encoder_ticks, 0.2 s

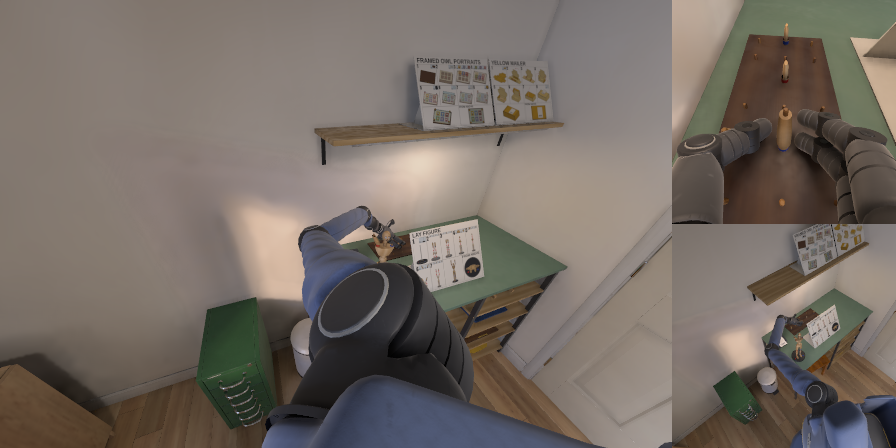R joints 52 46 113 52 43 12 47, 63 -1245 45, -62 -45 -65, -59 81 0, 27, tips 0 -26 176, 15 24 178, -15 24 178. Torso joints 919. Base. Head -72 32. Camera 82 -98 856, 26 -80 -54, -95 -31 0
2635,2575,3336,2641,2539,2185,2579,27,0,-26,176,15,24,178,-15,24,178,919,0,0,2048,1231,2412

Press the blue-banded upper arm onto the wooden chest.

2636,2574,3335,2642,2540,2185,2579,19,0,-22,176,15,20,178,-15,19,178,919,0,0,2048,1232,2412
